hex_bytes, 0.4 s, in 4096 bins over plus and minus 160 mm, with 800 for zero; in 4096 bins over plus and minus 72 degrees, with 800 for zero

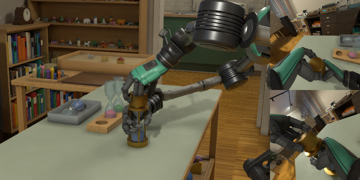R 22 394 1152, 22 21 -95, -97 -6 -23, 21, tips 17 29 122, 21 81 126, 6 48 125, -13 63 121, -27 74 109. L 16 316 1184, -13 93 34, 94 0 35, 52, tips 15 -12 125, 24 -80 126, 6 -79 125, -10 -40 66, -21 -39 60. Base. Camera 477, 0 24 97, 100 -1 0

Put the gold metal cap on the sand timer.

8017E07FC8618087F2F118008008008008008008008008008008008008008008007F37F281266C7F4BC7A1F8067727E77F286A7E47FD8547E48018017C380B7FA7DD800800800
